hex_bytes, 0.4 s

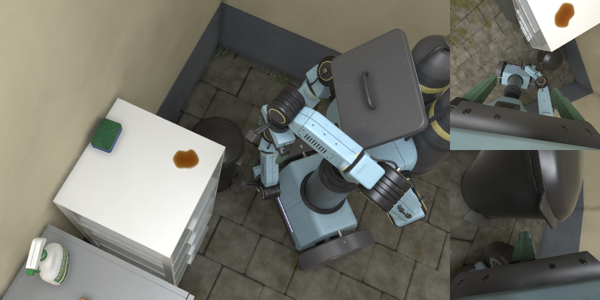R 269 1994 736, -26 63 73, -23 -78 58, 0. L 219 1211 522, 0 100 0, -35 0 94, 110. Camera 2312, 7 92 37, 100 -8 0

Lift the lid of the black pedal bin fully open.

8037D1825800800800FFF8007FB836800800800000
